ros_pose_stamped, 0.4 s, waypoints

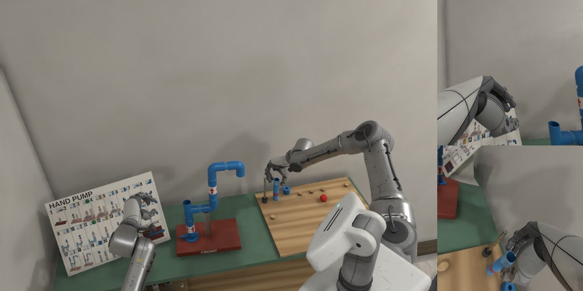R 750 -455 124, 0 0 -100, 96 27 0, 37, tips 14 24 134, 25 78 135, 7 77 135, -11 43 71. L 794 119 303, 33 -69 -65, -81 15 -57, 22, tips 15 -32 134, 25 -70 136, 6 -69 135, -11 -44 71. Base. Camera -209 504 1300, 67 -46 -58, -60 -80 -6
right_pose: {position: {x: 0.7498, y: -0.4552, z: 0.1240}, orientation: {x: 0.604, y: 0.797, z: -0.002, w: 0.001}}
right_gripper: {position: 0.0372}
right_thumb: {thumb_x: 0.0142, thumb_y: 0.0240, thumb_z: 0.1341}
right_index: {index_x: 0.0254, index_y: 0.0776, index_z: 0.1353}
right_middle: {middle_x: 0.0066, middle_y: 0.0773, middle_z: 0.1349}
right_ring: {ring_x: -0.0107, ring_y: 0.0435, ring_z: 0.0714}
left_pose: {position: {x: 0.7942, y: 0.1193, z: 0.3027}, orientation: {x: 0.501, y: -0.756, z: 0.416, w: 0.059}}
left_gripper: {position: 0.0217}
left_thumb: {thumb_x: 0.0154, thumb_y: -0.0316, thumb_z: 0.1341}
left_index: {index_x: 0.0254, index_y: -0.0698, index_z: 0.1357}
left_middle: {middle_x: 0.0064, middle_y: -0.0692, middle_z: 0.1349}
left_ring: {ring_x: -0.0107, ring_y: -0.0437, ring_z: 0.0714}
base: {forward: 0.0000, left: 0.0000, turn_left: 0.000}

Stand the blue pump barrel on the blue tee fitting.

right_pose: {position: {x: 0.7499, y: -0.4553, z: 0.1237}, orientation: {x: 0.604, y: 0.797, z: -0.002, w: 0.001}}
right_gripper: {position: 0.0234}
right_thumb: {thumb_x: 0.0155, thumb_y: 0.0305, thumb_z: 0.1341}
right_index: {index_x: 0.0254, index_y: 0.0700, index_z: 0.1353}
right_middle: {middle_x: 0.0066, middle_y: 0.0702, middle_z: 0.1349}
right_ring: {ring_x: -0.0107, ring_y: 0.0435, ring_z: 0.0711}
left_pose: {position: {x: 0.7943, y: 0.1193, z: 0.3027}, orientation: {x: 0.501, y: -0.756, z: 0.417, w: 0.060}}
left_gripper: {position: 0.0216}
left_thumb: {thumb_x: 0.0157, thumb_y: -0.0314, thumb_z: 0.1341}
left_ring: {ring_x: -0.0107, ring_y: -0.0437, ring_z: 0.0715}
